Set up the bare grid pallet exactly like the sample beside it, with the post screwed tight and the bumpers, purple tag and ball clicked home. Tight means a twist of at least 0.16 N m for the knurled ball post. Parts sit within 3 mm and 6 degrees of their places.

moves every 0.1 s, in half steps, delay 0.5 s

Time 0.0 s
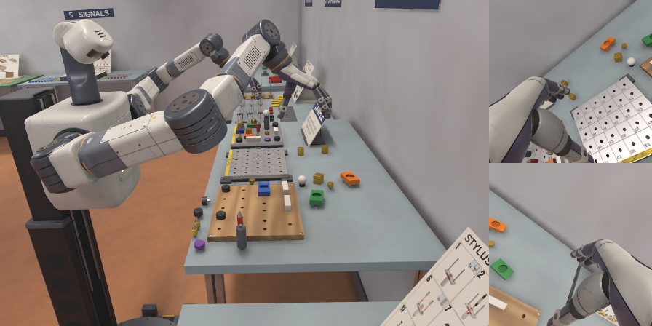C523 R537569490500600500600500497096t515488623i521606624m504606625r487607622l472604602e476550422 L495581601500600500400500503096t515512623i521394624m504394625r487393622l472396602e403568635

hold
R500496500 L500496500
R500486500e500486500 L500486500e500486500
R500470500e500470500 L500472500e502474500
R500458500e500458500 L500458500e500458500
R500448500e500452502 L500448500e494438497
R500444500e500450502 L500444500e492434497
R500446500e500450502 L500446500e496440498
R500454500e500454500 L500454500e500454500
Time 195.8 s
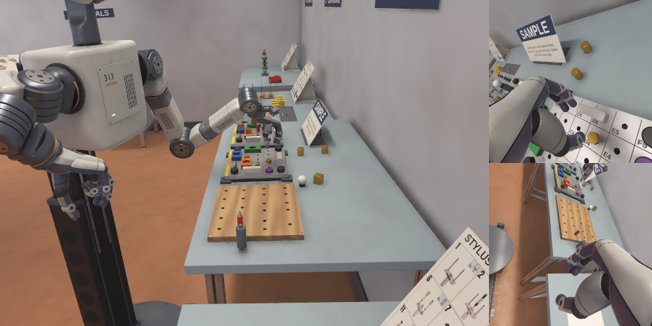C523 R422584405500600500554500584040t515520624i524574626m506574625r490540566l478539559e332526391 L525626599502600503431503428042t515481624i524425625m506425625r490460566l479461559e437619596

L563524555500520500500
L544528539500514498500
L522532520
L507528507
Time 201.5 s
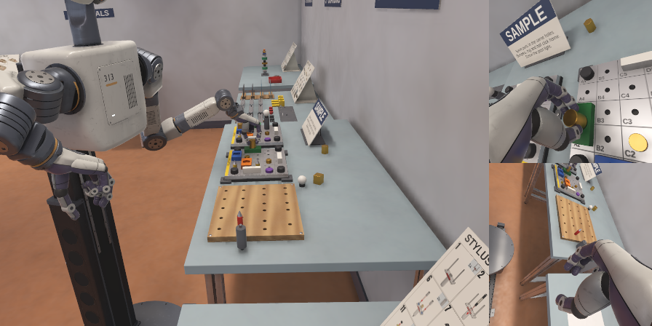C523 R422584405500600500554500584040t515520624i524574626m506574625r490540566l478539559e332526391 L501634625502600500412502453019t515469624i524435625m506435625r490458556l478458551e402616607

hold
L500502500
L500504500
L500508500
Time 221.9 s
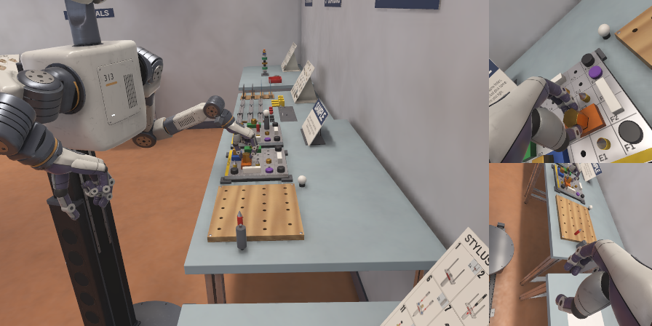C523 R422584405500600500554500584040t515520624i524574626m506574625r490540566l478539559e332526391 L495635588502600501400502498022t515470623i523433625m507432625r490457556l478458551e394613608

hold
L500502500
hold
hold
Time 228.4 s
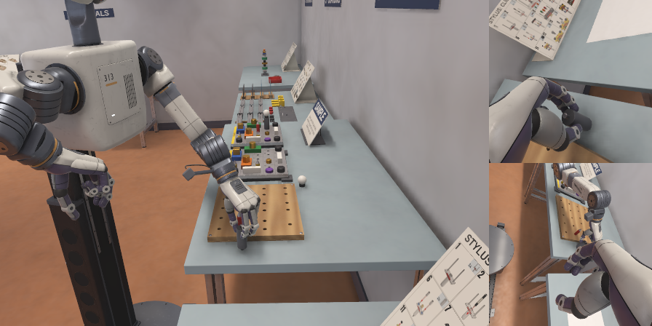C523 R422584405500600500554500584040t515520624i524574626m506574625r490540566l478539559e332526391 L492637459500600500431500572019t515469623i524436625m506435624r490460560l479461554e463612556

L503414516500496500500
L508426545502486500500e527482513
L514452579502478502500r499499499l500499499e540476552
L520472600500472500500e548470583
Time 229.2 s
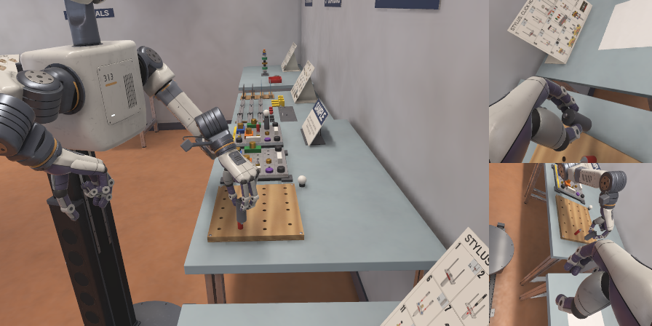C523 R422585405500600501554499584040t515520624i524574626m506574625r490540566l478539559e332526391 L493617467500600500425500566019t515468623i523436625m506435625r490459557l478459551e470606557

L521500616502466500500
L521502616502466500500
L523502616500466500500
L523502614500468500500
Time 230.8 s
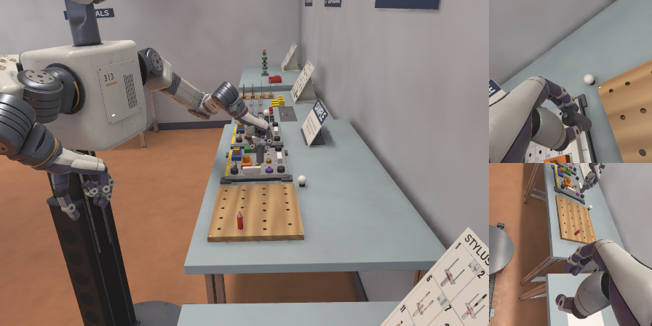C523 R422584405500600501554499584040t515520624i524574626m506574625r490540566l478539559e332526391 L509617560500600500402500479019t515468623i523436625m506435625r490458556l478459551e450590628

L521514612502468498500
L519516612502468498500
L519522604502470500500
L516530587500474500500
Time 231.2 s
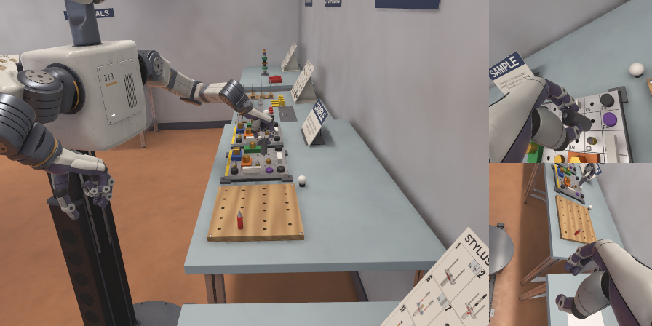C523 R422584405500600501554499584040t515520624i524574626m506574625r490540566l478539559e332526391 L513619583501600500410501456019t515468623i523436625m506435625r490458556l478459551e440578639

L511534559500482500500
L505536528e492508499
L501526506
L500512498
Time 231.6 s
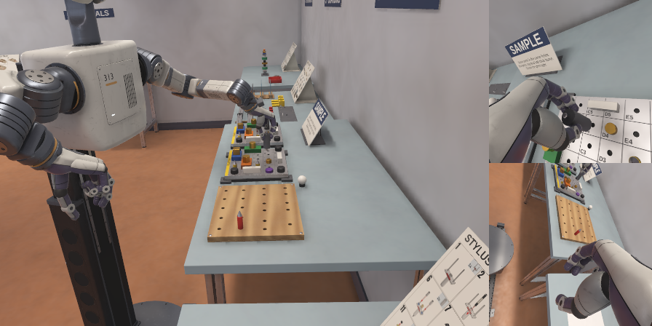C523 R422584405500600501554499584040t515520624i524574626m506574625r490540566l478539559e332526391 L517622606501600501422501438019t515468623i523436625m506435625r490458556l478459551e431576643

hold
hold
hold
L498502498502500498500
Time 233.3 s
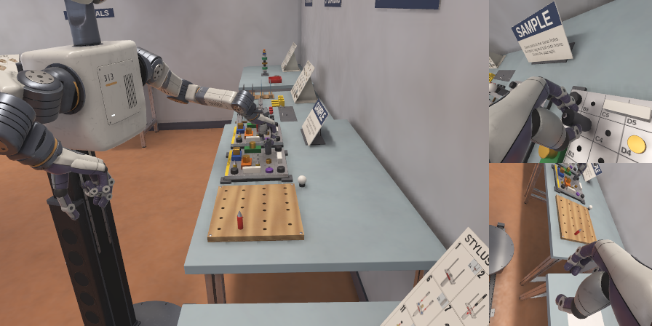C523 R422584405500600500554500584040t515520624i524574626m506574625r490540566l478539559e332526391 L518633614503600502427504432018t515468623i523436625m506435625r490458556l478459551e428580642

L498502500500560500500
L498504500500584500500m500516493
L498504500498600502500i497517494
L498502500500590500500e486430523
L498502500500574498500
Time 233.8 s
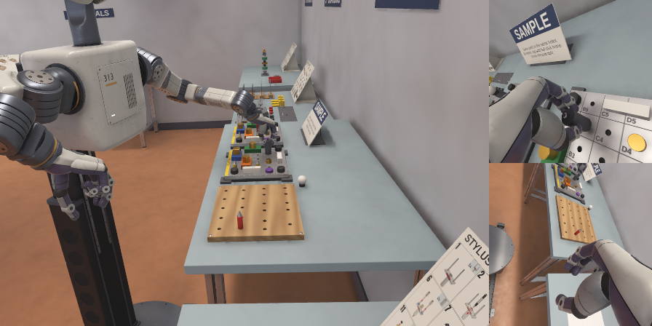C523 R422584405500600501554500584040t515520624i524574626m506574625r490540566l478539559e332526391 L518633614503600502422504437018t515468623i524436625m505435624r490457556l478458551e426577643

L498502498500562498500
L500502498498558500500e518462507
L500504500498558500500e516488501
L500502500500558500500e509522494
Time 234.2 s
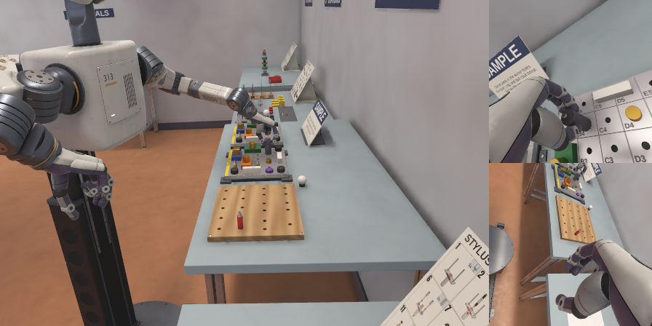C523 R422584405500600501554499584040t515520624i524574626m506574625r490540566l478539559e332526391 L517633614503600500400503492018t514468623i524436625m506435624r490457556l478458551e419565648

L500502500500560500500e508542490
L500504498498564500500
L500504498498578502500
L499504496500590502500
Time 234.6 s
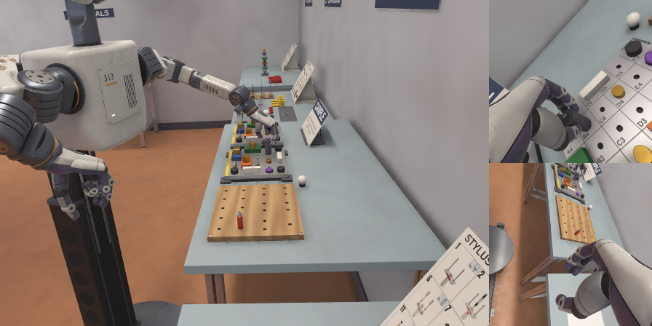C523 R422584405500600500554500584040t515520624i524574626m506574625r490540566l478539559e332526391 L517633614503600499406503535018t514468623i524437625m506435624r490457556l478458551e421558650

L499504496500586500500
L500502498498572500500t506467485
L498502498498560502500
L498502498500556502500
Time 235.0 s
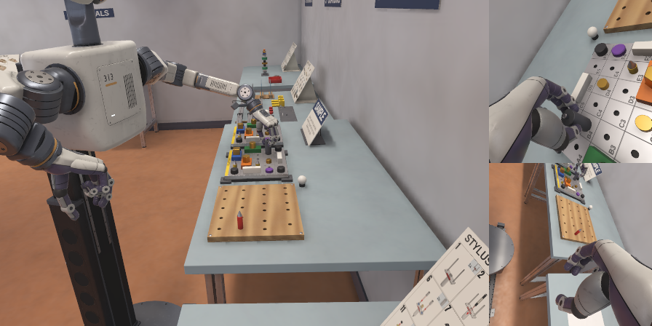C523 R422584405500600500554500584040t515520624i524574626m506574625r490540566l478539559e332526391 L517633614503600497430504571018t514468623i524437625m506435624r490457556l478458551e426563648

L498502498500558502500
L498502498500566502500
L498502498500574502500
L498502498500578502500
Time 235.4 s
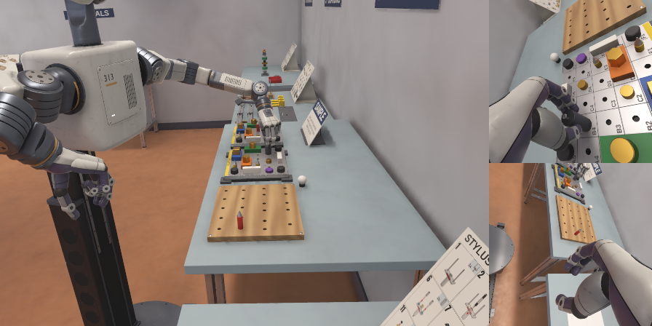C523 R422584405500600500554500584040t515520624i524574626m506574625r490540566l478539559e332526391 L518633615501600497478504598018t515469624i524437625m506436624r490457556l478458551e440561646

L498502498500576502500
L497502496500564502500t503481493i498509497m500509497
L497502496502542502500t500498500i500501500m500501500
L498502498502520502500t500502500i500498500m500498500
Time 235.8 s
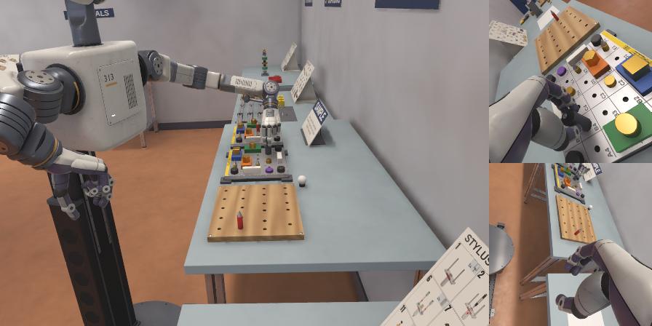C523 R422584405500600500554500584040t515520624i524574626m506574625r490540566l478539559e332526391 L518633615500600497521503598018t515469624i524437625m506436624r490457556l478458551e450570639

L498502498500500502500t499503500i500496500m500496500
L498504500500480502500t499505500i500493500m500493500r500501502l500501501
L498502500500460502500t500505500i500495500m500495500r500501504l500501502
L498500500500440502500t500504500m500498500r500502507l501502505e458480534
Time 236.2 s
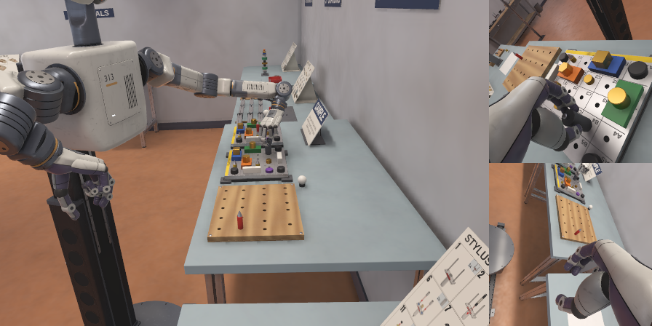C523 R422584405500600500554500584040t515520624i524574626m506574625r490540566l478539559e332526391 L518633615498600497563504577019t515470624i524437625m506436625r490457556l478458551e459575632

L496498501500424500500t500501500l501501503
L498498500500420500500r500500502l501502504e443440553
L498498500500438500500r500500502l501501503
L500498500500456500500r500500502l501501503
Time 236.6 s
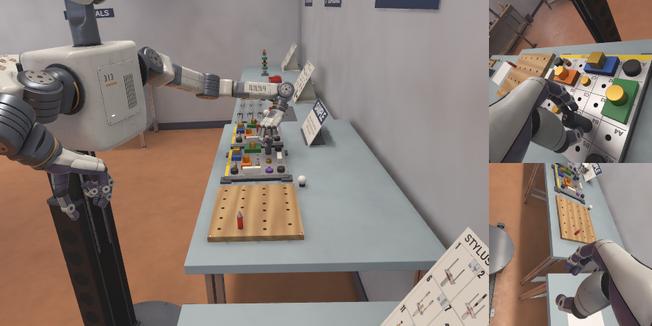C523 R422584405500600501554500584040t515520624i524574626m506574625r490540566l478539559e332526391 L518633614498600497560504580030t515475624i524431625m506430625r490458557l478458551e457575633

L502500500500468498500r500500502
L502500500500472498500r500500502l500500502
L500500500500474500500
L498500500498474500500
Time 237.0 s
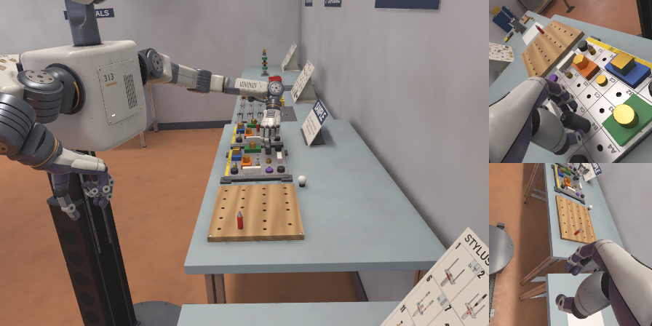C523 R422584405500600501554499584040t515520624i524574626m506574625r490540566l478539559e332526391 L517633614499600497514503599033t515477624i524430625m506429625r490459562l478461556e447565642

L500500500498472498500e490460510
L500502498500468500500e477484510
L499502496500462500500e453526511
L498502500500456500500e437552510
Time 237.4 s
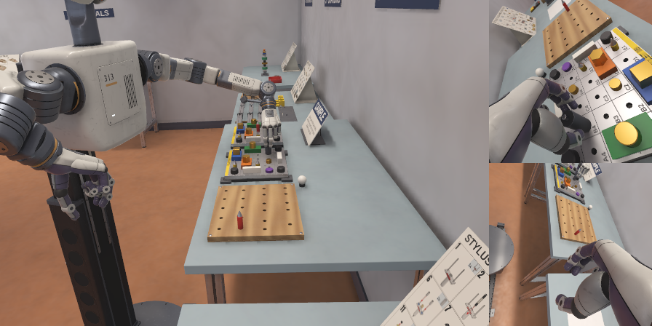C523 R422584405500600501554500584040t515520624i524574626m506574625r490540566l478539559e332526391 L517633614500600497491503600033t515477624i524430625m506429625r490459565l479461559e443557645

L498500502500452500500
L500500502500448500500
L500500500502440500500
L500500498502432500500e446510506
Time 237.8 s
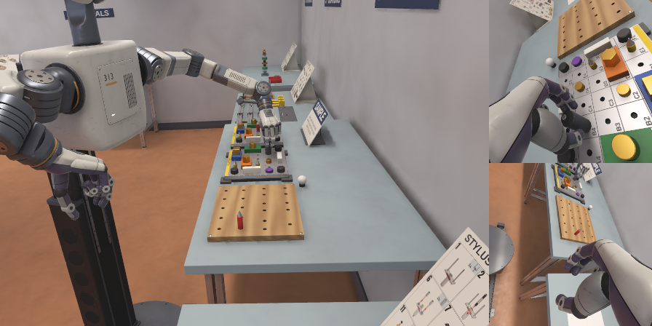C523 R422584405500600501554500584040t515520624i524574626m506574625r490540566l478539559e332526391 L517633614500600496470503595033t515477624i524430625m506429625r490459566l479461560e438554647

L499500496500426500500e447520502
L500500498498426498500e450544493
L500500498500428498500e449578479
L500500498500424500500e457602465
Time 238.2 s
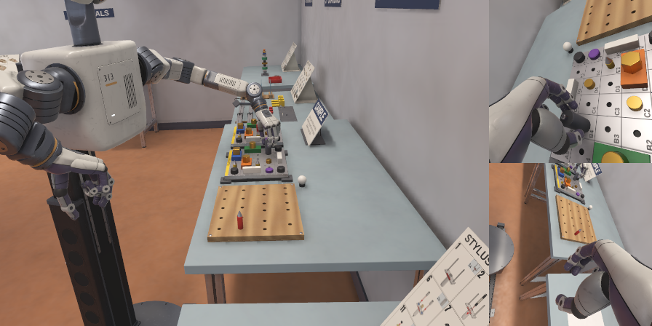C523 R422584405500600500554500584040t515520624i524574626m506574625r490540566l478539559e332526391 L517633614501600497439503579033t515477624i524430625m506429625r490459566l479461560e427560649

L504500497500414500500
L504500499502406500500e497596452
L504500501502400500500
L502500502502400500500t500496500i500503500m500504500
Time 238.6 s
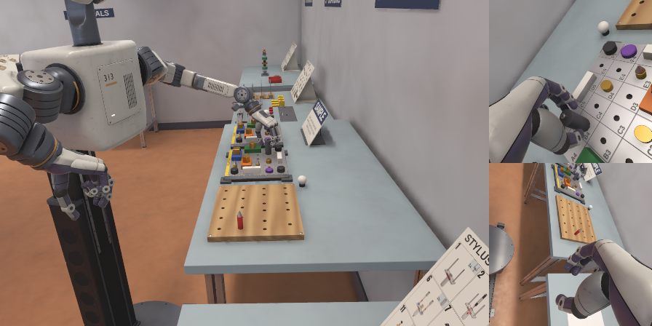C523 R422584405500600500554500584040t515520624i524574626m506574625r490540566l478539559e332526391 L517633614503600498408503540033t515477624i524430625m506429625r490459566l479461560e417569647

L502500500500414502500
L502500500500432502500t500496500i500503500m500504500
L500502500502458502500t500497500i500503500m500499500
L498502500502478502500t500497500i500503500
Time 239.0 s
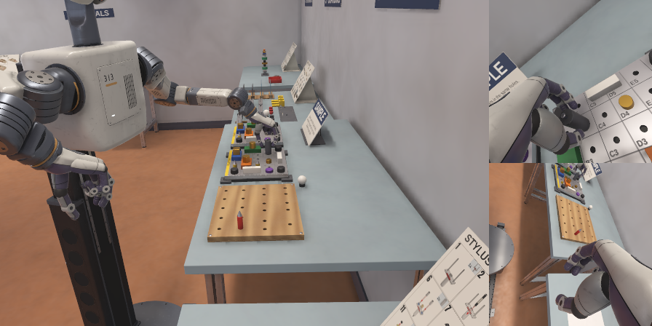C523 R422584405500600500554500584040t515520624i524574626m506574625r490540566l478539559e332526391 L517633613504600500402504480033t515477624i524430625m506429625r490459566l479461560e415589637

Lt500497500i500503500
L498502502t500499500i500499500m500501500
L500502502500500502500t501490497i499504499m500506499r500500499l500500499
Lt501483495i498508498m500509498r500500497l501500497
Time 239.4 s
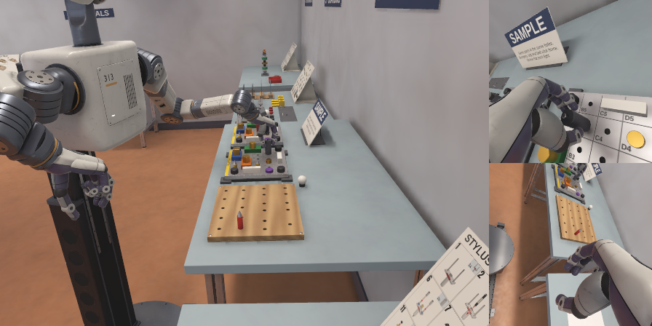C523 R422584405500600500554500584040t515520624i524574626m506574625r490540566l478539559e332526391 L518633613504600501428504431025t515473624i524433625m506433625r490459566l479461560e423600629

L500500500
L500500500500504500500t502480493i499510497m500509496r500500497l501499497
L498500500500510500500t502477491i499511496m500511495r500500497l501499497
L498500500500528500500i498512496e478476522
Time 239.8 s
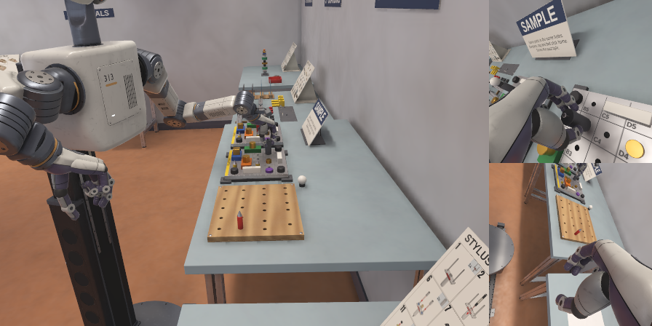C523 R422584405500600500554500584040t515520624i524574626m506574625r490540566l478539559e332526391 L518633614503600502432504427023t515470624i524434625m506432625r490459566l479461560e424600628

L498500502500548500500t502475490i498513496m500513495r500500497l500500498
L498500502500570500500t502473489i498515496m499514495l500500498
L498500502500590500500t502469486i498517494m499516493r500499497l500500498
L498500502500600500500t502468486l500499498
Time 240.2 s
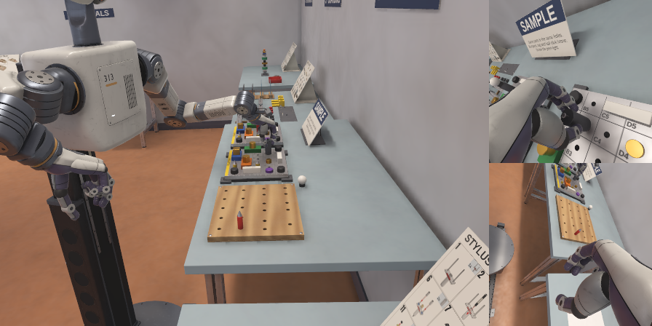C523 R422584405500600501554500584040t515520624i524574626m506574625r490540566l478539559e332526391 L518633613503600502431504428019t516468624i524436625m506434625r490459562l479461556e423600629

L498502502498600500500t502471487i497514495m500515494r500499498
L498502502498592500500t501473489i497512496m500514495r500499498l500499499
L500500502498586498500t501476490i497511496m501513495l500499499
L500500502498580498500t501478492i497510497m501512496r499499499
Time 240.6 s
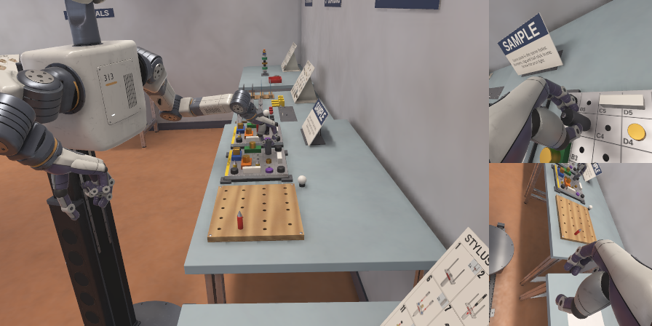C523 R422584405500600501554499584040t515520624i524574626m506574625r490540566l478539559e332526391 L518633614503600501409503459017t516468623i524437625m505434625r490460559l479460553e416590637

L500502502500580500500t501480493i498509497m501511496
L502500500500582500500t501481493r500499500
L502500500498584500500t500481493m500510496
L502502500498586500500i498508497
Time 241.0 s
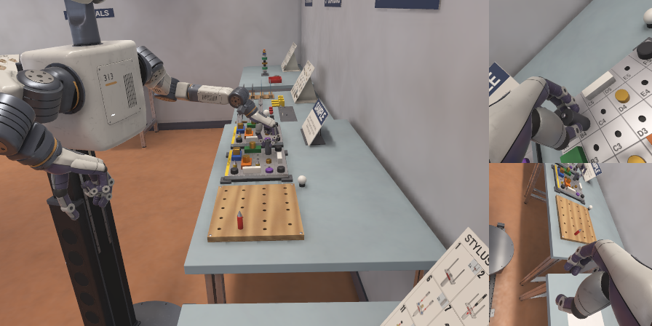C523 R422584405500600501554499584040t515520624i524574626m506574625r490540566l478539559e332526391 L517633614502600499403503525017t516467623i524437625m505434625r490458556l478459551e416571646

L502502498500586500500t501479492i498509497m500511496
L502500498500582500500t501477491
L502500500498576500500t501474490i498510497m500512496
L502500500498570500500t501473489i498511496m500512495e559538467
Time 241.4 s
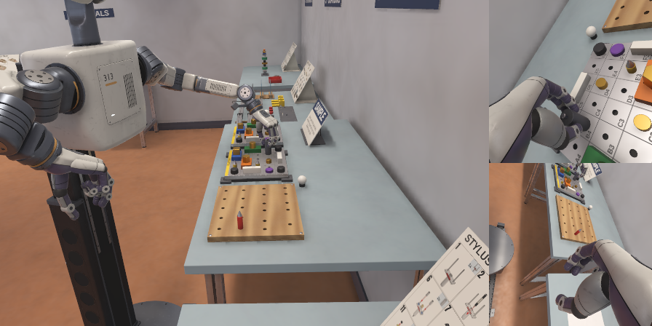C523 R422584405500600500554500584040t515520624i524574626m506574625r490540566l478539559e332526391 L517633614502600498432503573018t516468624i524437625m506434625r490457556l478458551e426567647

L502500498500574500500t501474490
L501500496502582500500t501475490i498511496
L501500496502582502500i498510497
L501500496500576502500t501476491m500512495
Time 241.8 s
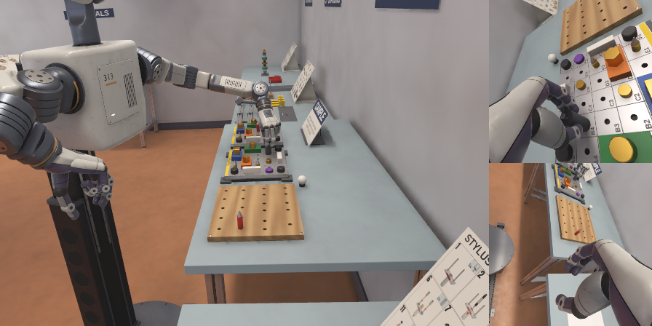C523 R422584405500600500554500584040t515520624i524574626m506574625r490540566l478539559e332526391 L517633615500600497483503599018t516469624i524438625m506435625r490457556l478458551e440567644

L501500496500560502500t500486496i499505499m500507498e547504467
L499500494502538502500t500499500i500501500m500501500
L499500496502518502500t499502500i500498500m500498500e513490494
L499500496500500500500t499503500i500496500m500496500
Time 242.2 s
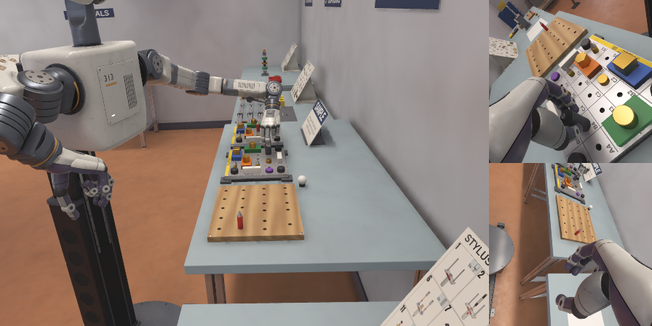C523 R422584405500600500554500584040t515520624i524574626m506574625r490540566l478539559e332526391 L518633615499600497536503593018t516468624i524438624m506435625r490457556l478458551e453574636

L500502498500480500500t499505500i500494500m500493500r500501502l500501501
L498502498500460500500t499506500i500495500m500497500r500503503l500501504
L498502498502440502500t499505500i500496500r500502506l500501503
L498500500502424500500t499502500r500501504l501501505
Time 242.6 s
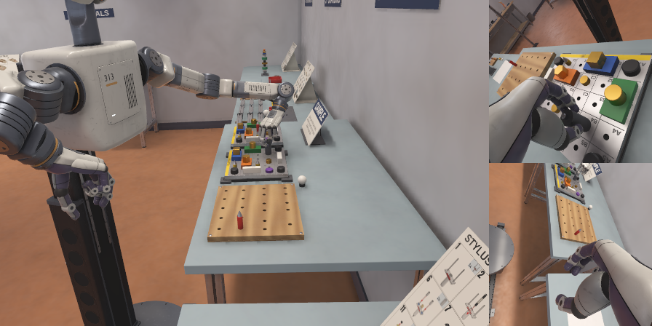C523 R422584405500600500554500584040t515520624i524574626m506574625r490540566l478539559e332526391 L518633615497600497566504575020t516471624i524437625m506434625r490457556l478458551e460574631

L498498500500418500500r500500503
L498498500498430500500t500499500r500500502l500500503
L500498500498446500500r500500502l500500502
L502500500500456498500r500500502
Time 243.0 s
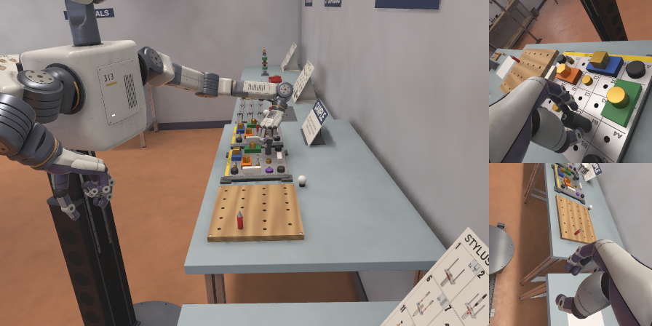C523 R422585405500600501554500584040t515520624i524574626m506574625r490540566l478539559e332526391 L518633614498600497552504585032t516477624i524431625m506429625r490459559l478460553e455572635

L502500500500458498500r500500502
L500502498500456500500r500500502l500500501e466474516
L497502496500448500500e445520512
L498502498500440500500e431540511
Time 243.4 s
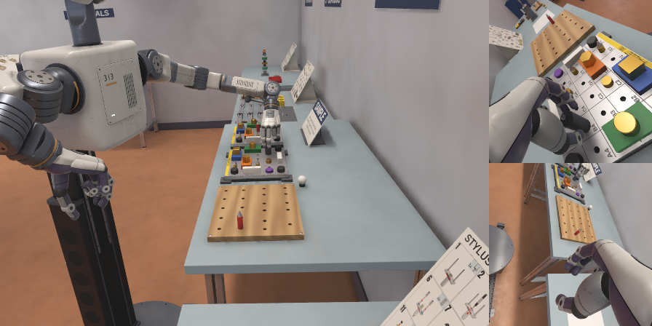C523 R422584405500600501554499584040t515520624i524574626m506574625r490540566l478539559e332526391 L517633614499600496503504600033t515478624i524429625m506430625r490460563l478460557e444564644

L498500502500436500500
L500498502500434498500
L500500500502430500500l501501500
L500500498500426500500e452504505
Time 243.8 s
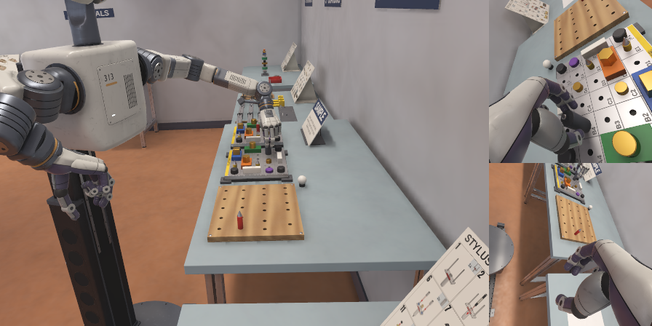C523 R422584405500600501554500584040t515520624i524574626m506574625r490540566l478539559e332526391 L518633614500600496472503596033t515477624i524429625m506430625r490460566l478460559e437559647

L499500496500424500500e453528497
L500500498500426500500e448572481
L500500498500422500500e452610460
L502500500500412500500e466622445
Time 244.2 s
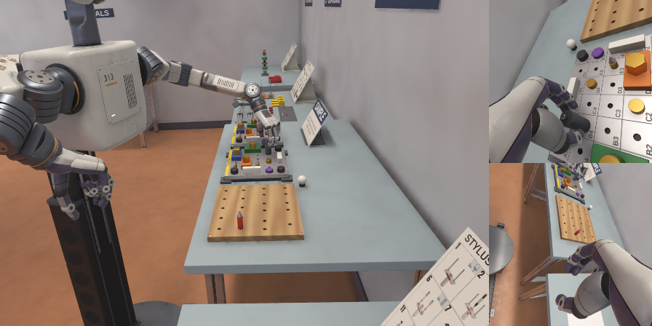C523 R422584405500600500554500584040t515520624i524574626m506574625r490540566l478539559e332526391 L517633614502600497433504574033t515477624i524429625m506430625r490460566l478460559e424563649

L504500499502404500500
L504500499502398500500
L504500499502398500500t500495500i500504500m501504500
L502500500502412500500
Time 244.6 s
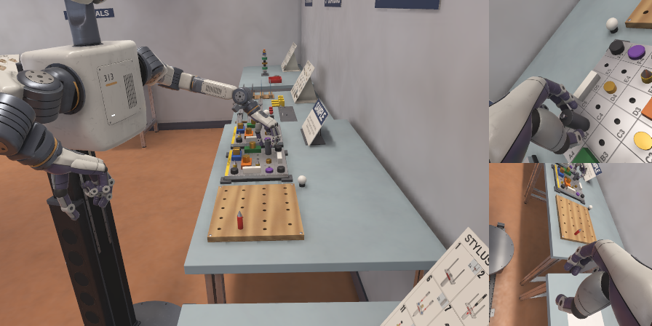C523 R422584405500600500554500584040t515520624i524574626m506574625r490540566l478539559e332526391 L517633614503600499405503531033t515477624i524429625m506430625r490460566l479461559e415575645

L502502500502432502500t500495500i500504500m500504500
L500502500500456502500t500496500i500504500m500499500
L500502500500476502500t500496500i500504500m500499500
L498502500500488502500t500495499i499501500m500503500
